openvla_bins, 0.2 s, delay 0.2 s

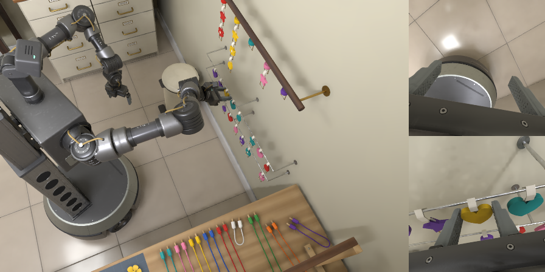R 109 -206 1573, 79 -7 61, 40 81 -42, 48. L -470 -207 1799, -4 47 88, 93 34 -14, 110. Base. Camera 2085, 4 -47 -88

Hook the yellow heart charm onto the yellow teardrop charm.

128 126 125 128 128 128 103 128 128 128 128 128 128 255 128 128 128
